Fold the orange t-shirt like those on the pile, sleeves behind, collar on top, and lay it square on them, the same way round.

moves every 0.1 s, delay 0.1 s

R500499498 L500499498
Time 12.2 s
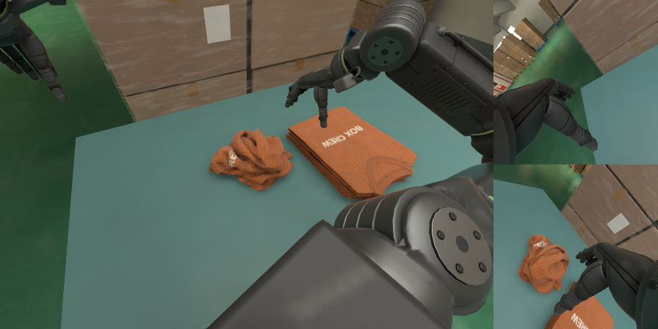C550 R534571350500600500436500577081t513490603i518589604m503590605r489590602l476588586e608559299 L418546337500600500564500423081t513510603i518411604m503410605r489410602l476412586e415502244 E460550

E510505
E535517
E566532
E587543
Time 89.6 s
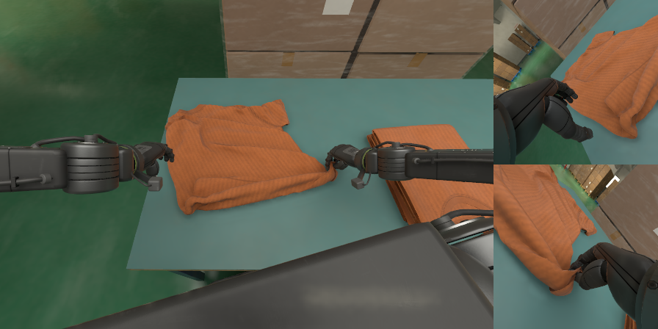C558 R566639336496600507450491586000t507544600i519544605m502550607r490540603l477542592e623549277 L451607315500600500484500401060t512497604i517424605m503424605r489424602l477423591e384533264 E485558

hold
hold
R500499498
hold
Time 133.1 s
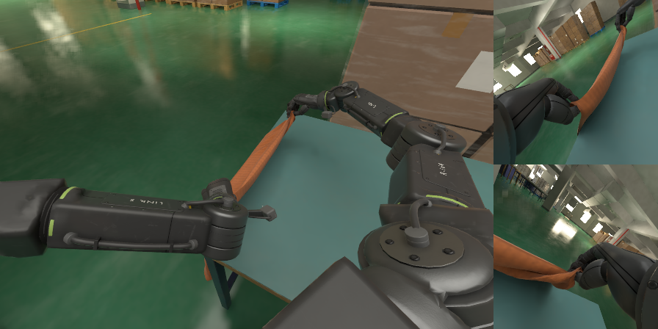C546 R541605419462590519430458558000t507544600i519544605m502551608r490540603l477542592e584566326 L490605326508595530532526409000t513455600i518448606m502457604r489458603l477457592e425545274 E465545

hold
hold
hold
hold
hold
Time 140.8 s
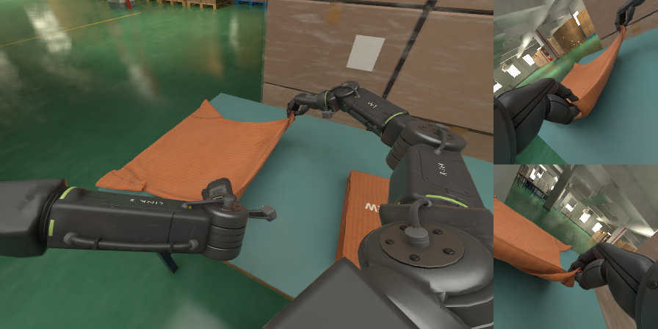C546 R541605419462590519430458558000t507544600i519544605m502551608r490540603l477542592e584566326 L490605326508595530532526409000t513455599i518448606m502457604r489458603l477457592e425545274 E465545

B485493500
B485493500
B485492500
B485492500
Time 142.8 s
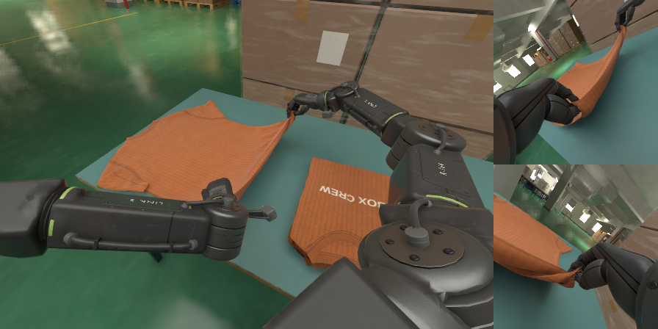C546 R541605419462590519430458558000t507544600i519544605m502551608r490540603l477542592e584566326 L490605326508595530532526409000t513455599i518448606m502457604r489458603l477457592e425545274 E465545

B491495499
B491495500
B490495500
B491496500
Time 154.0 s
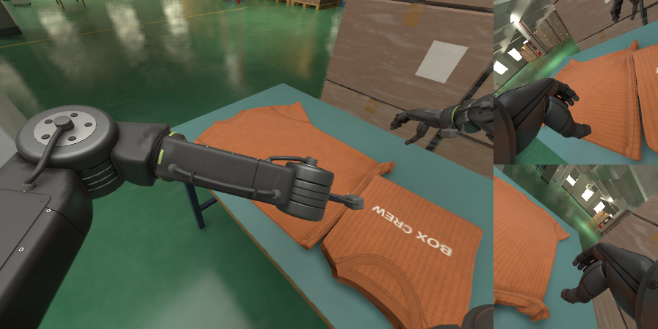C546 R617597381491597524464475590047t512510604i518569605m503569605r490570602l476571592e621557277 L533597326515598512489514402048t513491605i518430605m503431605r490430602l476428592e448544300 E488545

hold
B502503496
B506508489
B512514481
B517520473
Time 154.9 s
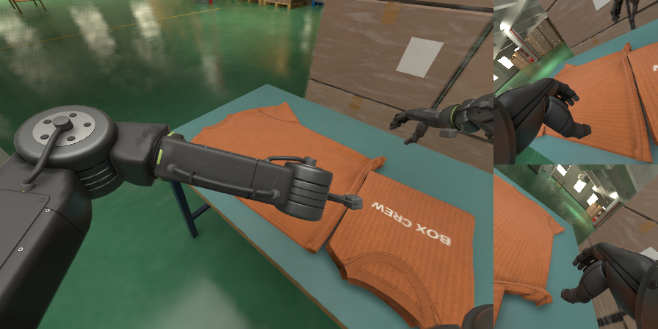C546 R617597381491597524464475590047t512510604i518569605m503569605r490570602l476571592e622557278 L533597326515598512489514402048t513491605i518430605m503431605r490430602l476428592e448544299 E488545

B539543440
B542547435
B545550431
B547552427
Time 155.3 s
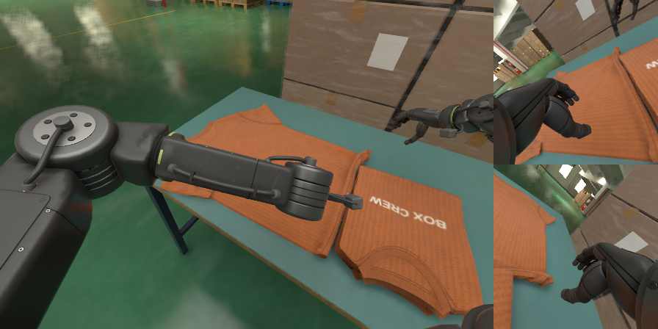C546 R617597381491597524464475590047t512510604i518569605m503569605r490570602l476571592e622557279 L533597326515598512489514402048t513491605i518430605m503431605r490430602l476428592e449544298 E488545

B549553425
B550555423
B550555422
B550555422
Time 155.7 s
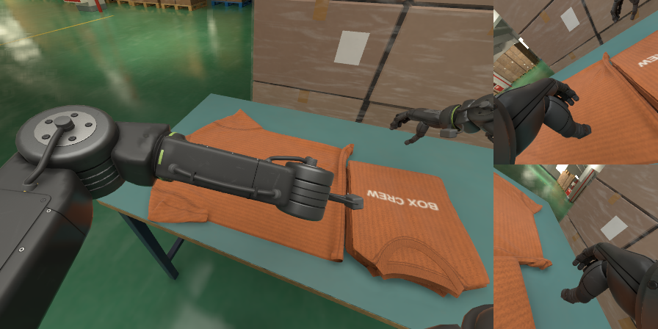C546 R617597381491597524464474590047t512510604i518569605m503569605r490570602l476571592e623557279 L533597326515598512489514402048t513491605i518430605m503431605r490430602l476428592e449544297 E488545

B550555423
B549554424
B547552427
B545549431
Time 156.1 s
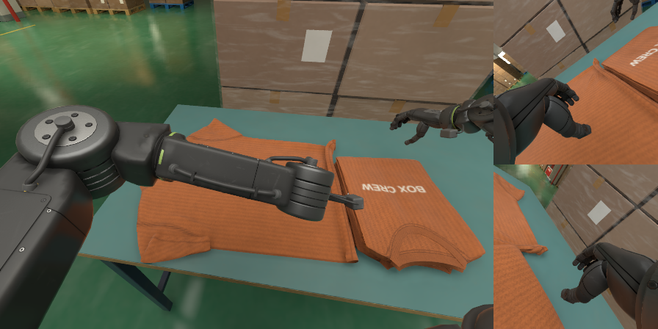C546 R617596381491597524464475590047t512510604i518569605m503569605r490570602l476571592e623557279 L533597326515598512489514402048t513491605i518430605m503431605r490430602l476428592e450544298 E488545

B542546435
B538543439
B534540445
B531535452
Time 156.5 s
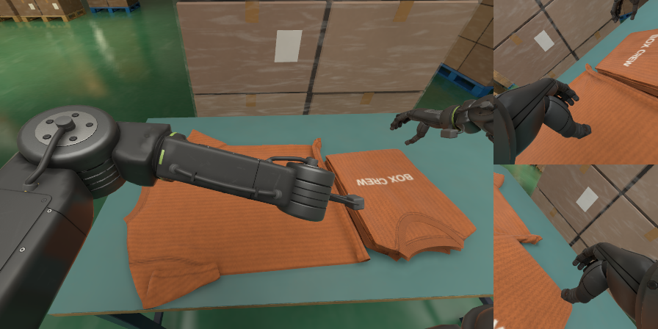C546 R617597381491597524464475590047t512510604i518569605m503569605r490570602l476571592e623557278 L533597326515598512489514402048t513491605i518430605m503431605r490430602l476428592e450544298 E488545

B526530458
B521525465
B517520473
B512515481
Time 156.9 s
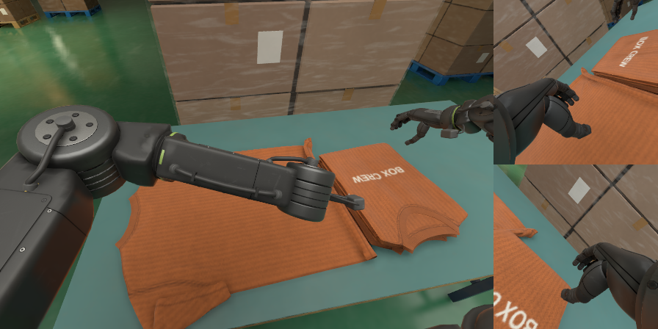C546 R617597381491597524464475590047t512510604i518569605m503569605r490570602l476571592e622557277 L533597326515598512489514402048t513491605i518430605m503431605r490430602l476428592e450544299 E488545

B507509489
hold
hold
hold
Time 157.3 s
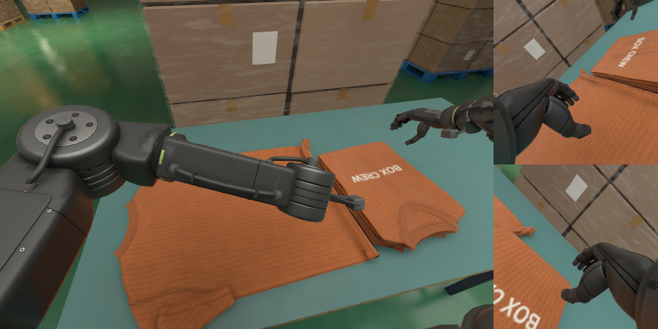C546 R617596381491597524464475590047t512510604i518569605m503569605r490570602l476571592e622557276 L533597326515598512489514402048t513491605i518430605m503431605r490430602l476428592e449544300 E488545

E504505
E521522
E541543
E551554
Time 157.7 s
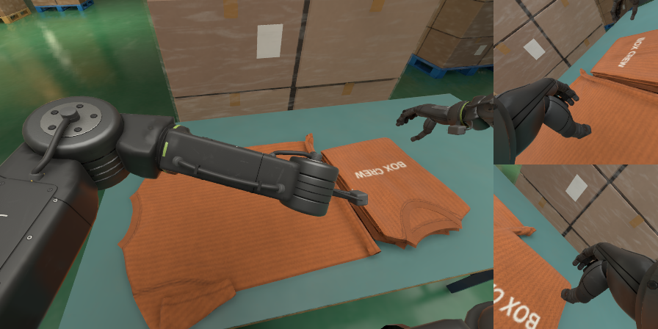C548 R623596377492597524468475591047t512510604i518569605m503569605r490570602l476571592e623556273 L537596325516598512485514402048t513491605i518430605m503431605r490430602l476428592e451543303 E490548

E541545
hold
hold
hold
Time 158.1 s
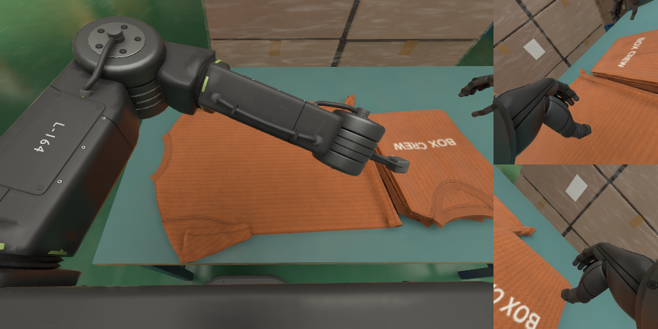C558 R645593358496597525483475595047t512510604i518569605m503569605r490570602l476571592e628553255 L551593321517598509470514406048t513491605i518430605m503431605r490430602l476428592e463540313 E500558

hold
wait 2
B500501500
B502508499
B504521497
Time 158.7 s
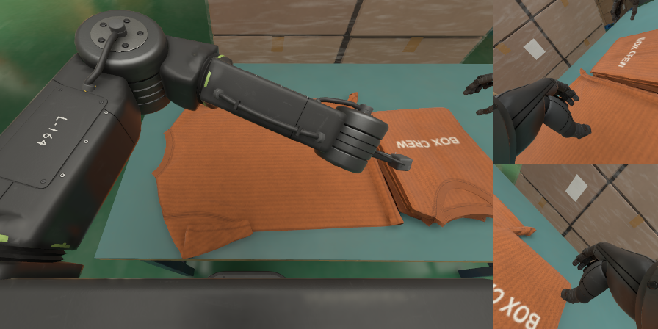C559 R646593357496597525484475595047t512510604i518569605m503569605r490570602l476571592e628553254 L552593320517598509469514406048t513491605i518430605m503431605r490430602l476428592e464540313 E500558

B506534495
B507540495
B506535496
B503520498
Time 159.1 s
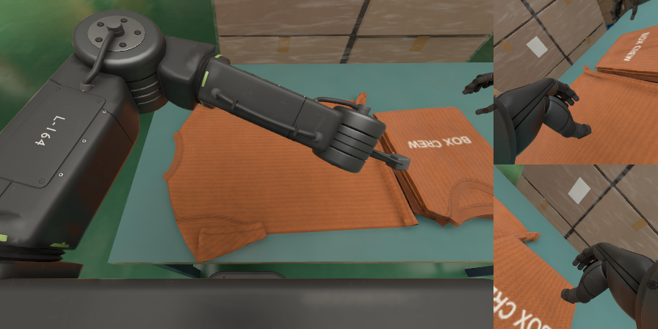C559 R645592357496597525483475595047t512510604i518569605m503569605r490570602l476571592e627553254 L551593321517598509469514406048t513491605i518430605m503431605r490430602l476428592e463540313 E500558

hold
hold
hold
hold
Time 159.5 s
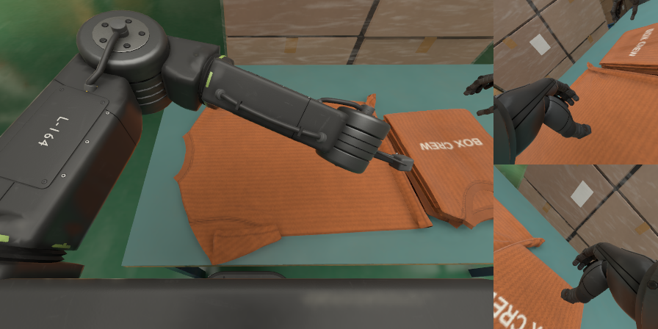C559 R646593357496597525484474595047t512510604i518569605m503569605r490570602l476571592e628553254 L552593320517598509469514406048t513491605i518430605m503431605r490430602l476428592e464540313 E500558

hold
hold
hold
hold
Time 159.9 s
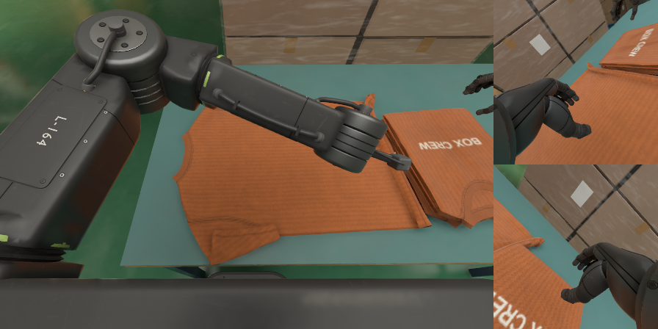C559 R646592357496597525483475595047t512510604i518569605m503569605r490570602l476571592e628553254 L552593320518598509469514406048t513491605i518430605m503431605r490430602l476428592e464540313 E500558

hold
hold
hold
hold
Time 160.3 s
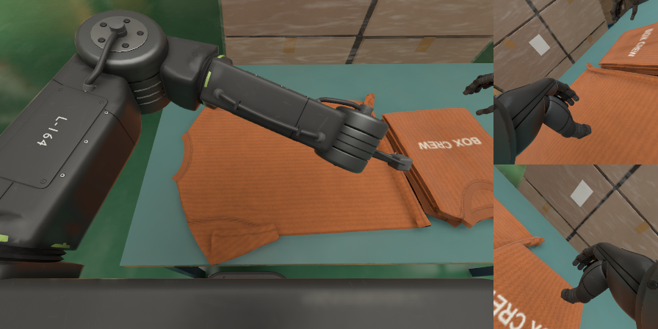C559 R645593357496597525483475595047t512510604i518569605m503569605r490570602l476571592e628553254 L552593320517598509469514406048t513491605i518430605m503431605r490430602l476428592e464540313 E500558

Re499497502 L489500498500502501500
L478500497500505502500
L461502496501509503500e466479503
L449504494501513504500e453478502
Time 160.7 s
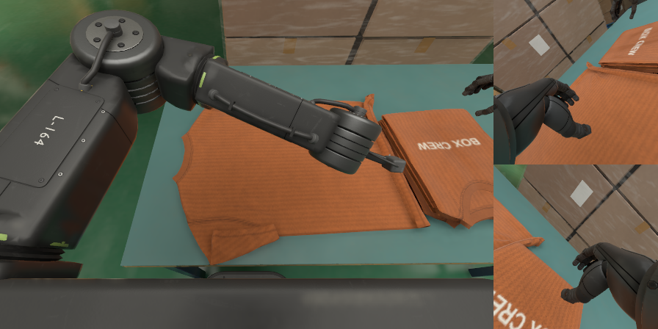C559 R645594357496597525484475595047t512510604i518569605m503569605r490570602l476571592e627553254 L549594320517598509467514407048t513491605i518430605m503431605r490430602l476428592e461540314 E500558

L443506494501514504500e445481500
L441508493500515505500e441490497
L442510494500515505500e439497494
L442511494500515506500e436504491
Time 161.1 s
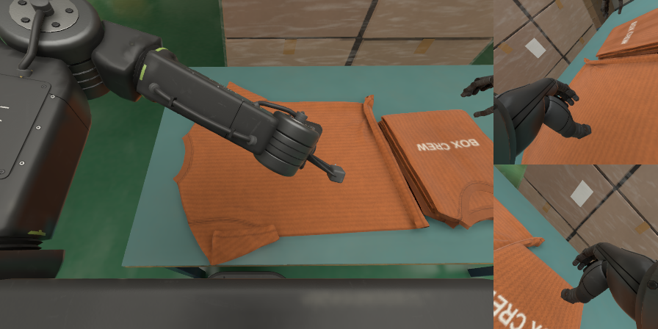C559 R646594357496597525483475595047t512510604i518569605m503569605r490570602l476571592e628553254 L531596319514599508452514413048t513491605i518430605m503431605r490430602l476428592e443534314 E500558

L443512495500515506500e439504486
L443513495500514505500e441502481
L444514495500511505500
L444514496500507504500
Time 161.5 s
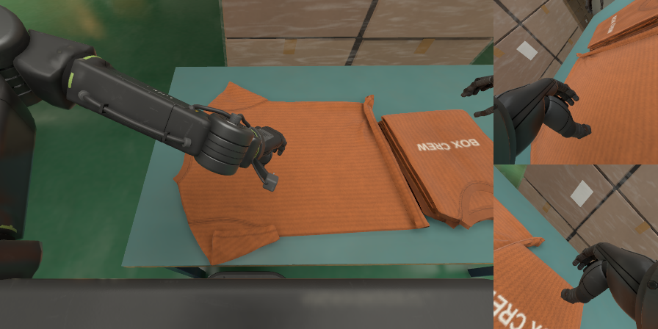C559 R646594357496597525483475595047t512510604i518569605m503569605r490570602l476571592e628553254 L512600317509599506437511423048t513491605i518430605m503431605r490430602l476428592e422535310 E500558

L445517496498502504500
L446520497497497503500e454510472
L447524497497494503500e460510472
L448526497497493503500
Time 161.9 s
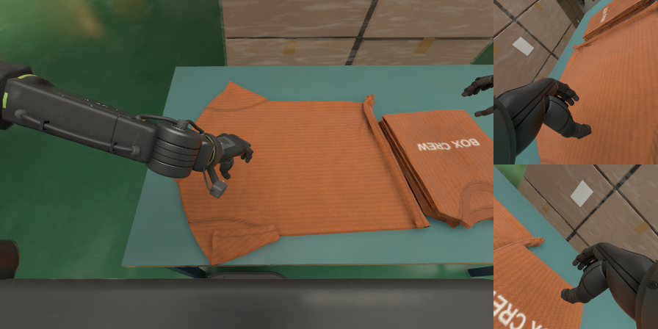C559 R646594357496597525483475595047t512510604i518569605m503569605r490570602l476571592e628553255 L493606316505600505433507426048t513491605i518430605m503431605r490430602l476428592e404537301 E500558

L448528497497492503500
L450529498497492503500e463524464
L457526498498494502500e469526466
L467521498498495502500e478520473
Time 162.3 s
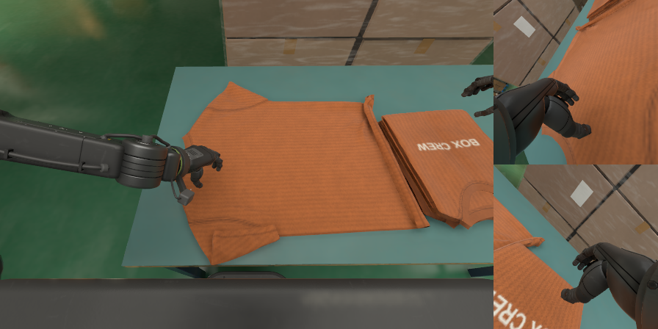C559 R646594357496597525483475595047t512510604i518569605m503569605r490570602l476571592e628553255 L475616315502600502440503420048t513491605i518430605m503431605r490430602l476428592e390543289 E500558

L480513498
hold
L497501500
hold
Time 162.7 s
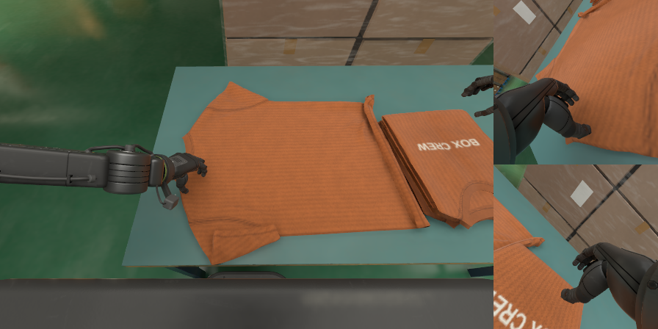C559 R646594357496597525484475595047t512510604i518569605m503569605r490570602l476571592e628553255 L467621315500600500443500418048t513491605i518430605m503431605r490430602l476428592e384548282 E500558

hold
hold
R494499503501499501500
R484498513505497502500
R468497527510493505500
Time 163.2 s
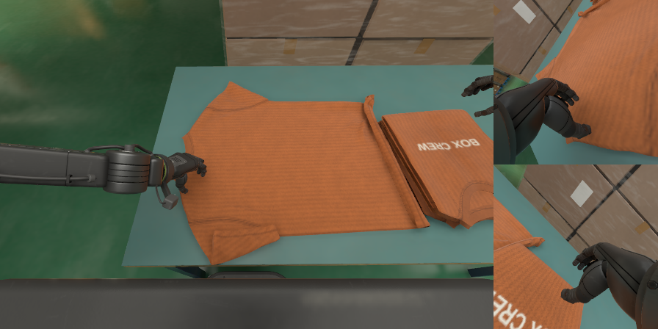C559 R646594357496597525483474595047t512510604i518569605m503569605r490570602l476571592e628553255 L466621315500600500443500418048t513491605i518430605m503431605r490430602l476428592e384548282 E500558

R449494542516490507500e492512525
R431491555521488510500e487515533
R415486564525489513500e482519540
R403482569527491516500e476521548
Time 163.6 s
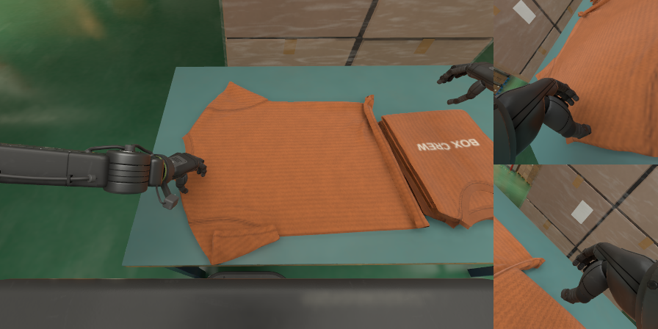C559 R630593371485591539476458588047t512510604i518569605m503569605r490570602l476571592e626557262 L466622315500600500443500418048t513491605i518430605m503431605r490430602l476428592e384548282 E500558

R393479570526495518500e468525553
R386481568522500519500e460524556
R380486562515503518500e452523557
R373495553506505516500e444520557
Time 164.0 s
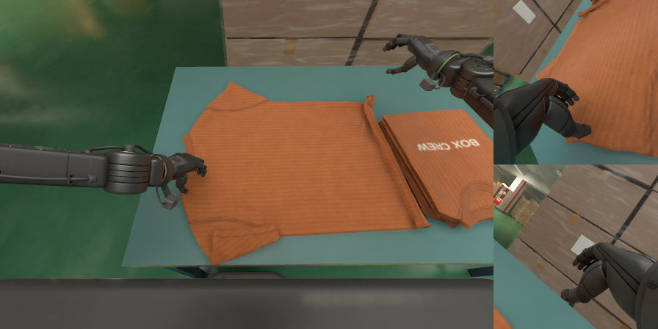C559 R595586395465570561481430569047t512510604i518569605m503569605r490570602l476571592e616565279 L466622315500600500443500418048t513491605i518430605m503431605r490430602l476428592e384548282 E500558

R361507541495505512500e435516556
R345519525484503504500e426509554
R333531501474498493500e419500551
R332537473468492482500e417491543
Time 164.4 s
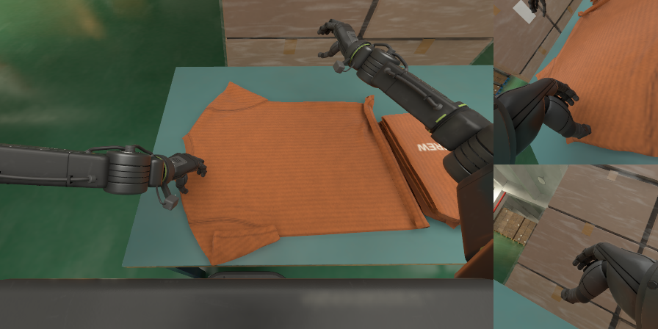C559 R549587412457565563497429570047t512510604i518569605m503569605r490570602l476571592e596570298 L466622315500600500443500418048t513491605i518430605m503431605r490430602l476428592e384548281 E500558

R345537446467485474500e420485534
R367534428469480470500
R394528420473477470500
R420521423477478473500
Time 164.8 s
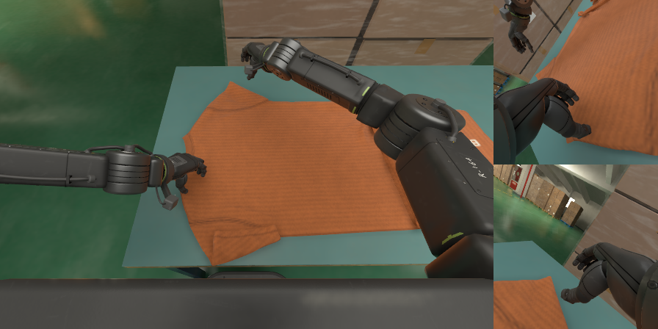C559 R496600397471591529472463589047t512510604i518569605m503569605r490570602l477571592e569566311 L467622315500600500443500418048t513491605i518430605m503431605r490430602l476428592e385548281 E500558

R444515434482481477500
R465509451488485483500
R483504471493491490500
R494501487
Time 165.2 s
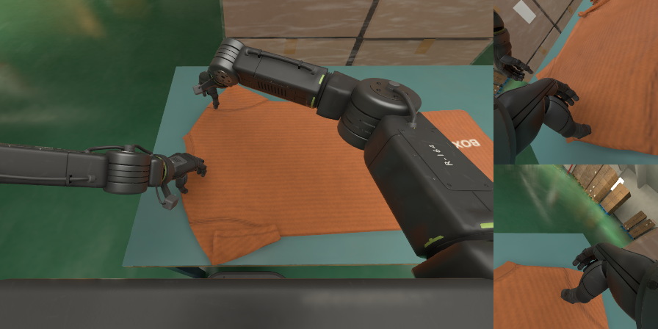C559 R473607373496600503446496584047t512510604i518569605m503569605r490570602l477571592e553562314 L467622315500600500443500418048t513491605i518430605m503431605r490430602l476428592e385548281 E500558

hold
R501499498
hold
hold
R500503499e497499500 L502501499
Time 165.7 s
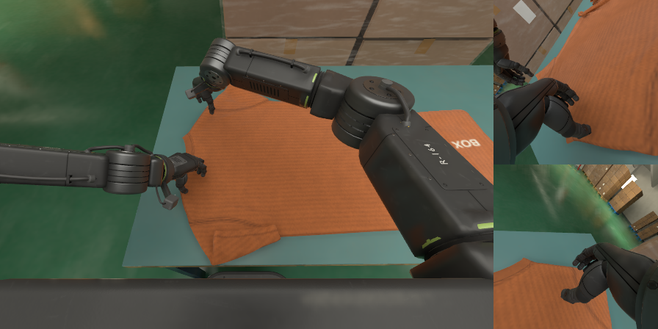C559 R471608370500600500443500582047t512510604i518569605m503569605r490570602l477571592e551561314 L467622315500600500443500418048t513491605i518430605m503431605r490430602l476428592e385548281 E500558

R498508499 L503502499
R496515499 L505504499
R496520499 L505506498
R496523499 L505507498
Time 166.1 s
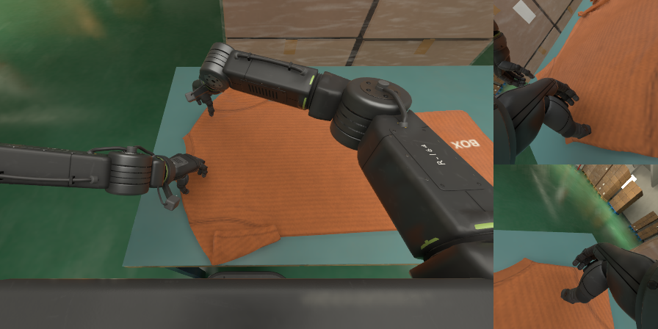C559 R470611370500600500443500582047t512510604i518569605m503569605r490570602l477571592e550562314 L467623315500600500443500418048t513491605i518430605m503431605r490430602l476428592e386549282 E500558

R497524499 L504508498
R498525499 L502509498
R500524499 L501509499
R501525498 L501509499
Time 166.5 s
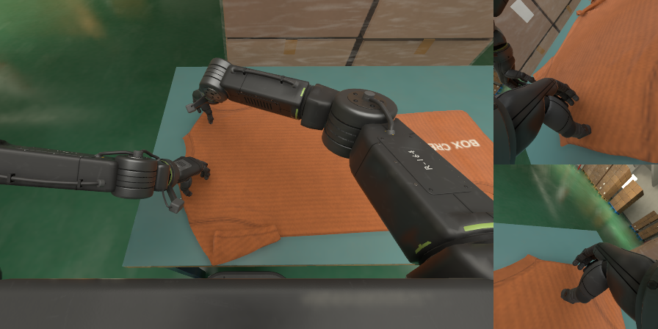C559 R469619370500600500443500582047t512510604i518569605m503569605r490570602l477571592e547567313 L468626314500600500443500418048t513491605i518430605m503431605r490430602l476428592e387551284 E500558

R501524499 L501510499
R501521499 L501509499
R501515499 L501507499
hold
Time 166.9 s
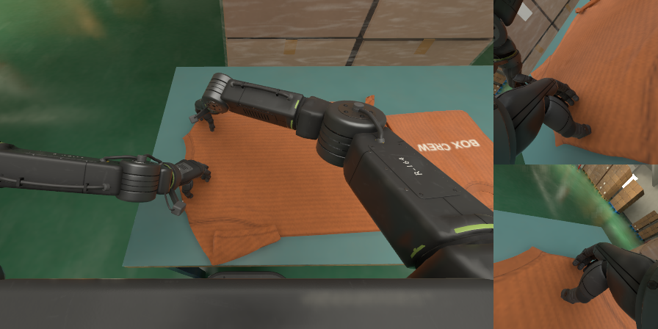C559 R469628370500600500442500582047t512510604i518569605m503569605r490570602l477571592e545571311 L468629315500600500443500418048t513491605i518430605m503431605r490430602l476428592e387553284 E500558

R502503499
hold
hold
R501499499500499500500
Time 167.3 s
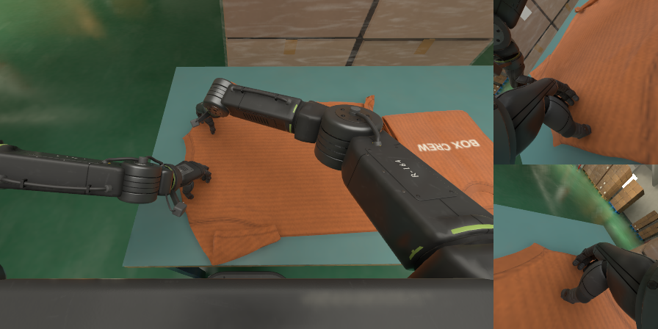C559 R469630370500600500443500582047t512510604i518569605m503569605r490570602l477571592e545573311 L468630315500600500443500418048t513491605i518430605m503431605r490430602l476428592e387554284 E500558

hold
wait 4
R502499499
R503499499 L502500499
hold
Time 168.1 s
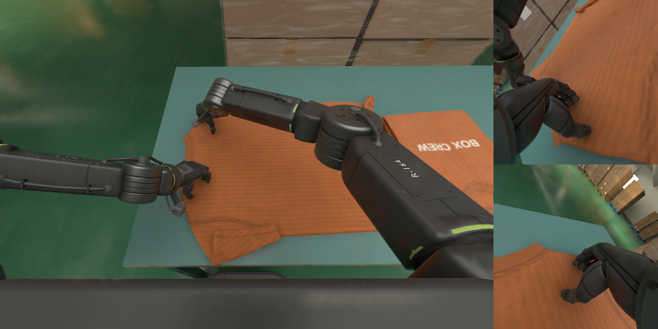C559 R469630370500600500442500581047t512510604i518569605m503569605r490570602l477571592e545573311 L468630315500600500443500418048t513491605i518430605m503431605r490430602l476428592e387554284 E500558

hold
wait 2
R501500499
L501500499
R501501499 L501501499
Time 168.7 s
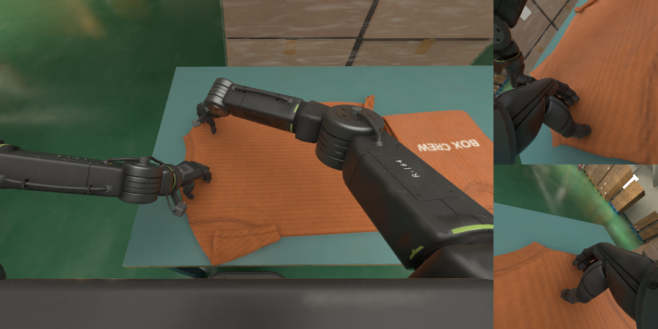C559 R470630370500600500442500581047t512510604i518569605m503569605r490570602l477571592e546573311 L469630315500600500443500418048t513491605i518430605m503431605r490430602l476428592e388554285 E500558

hold
R501501498 L501501499
R501501498 L501501499
hold
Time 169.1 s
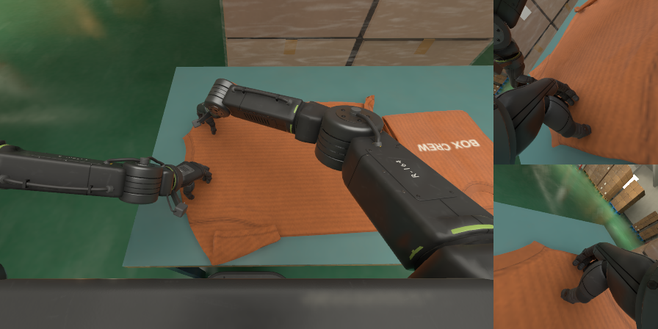C559 R470631370500600500442500581047t512510604i518569605m503569605r490570602l477571592e545573311 L469631315500600500443500418048t513491605i518430605m503431605r490430602l476428592e388554285 E500558

R501501499 L501501499
R501501499
R501501499 L501501499
hold
